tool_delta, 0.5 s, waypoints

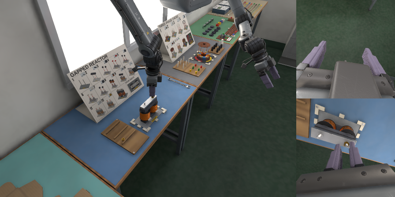R 17 642 778, 0 100 0, 9 0 100, 22. L 632 590 799, 52 71 -48, -68 0 -73, 94. Base. Camera 799, -1 66 75, 100 1 0

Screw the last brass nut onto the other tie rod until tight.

R549429495500500518500 L500500500 B500500500
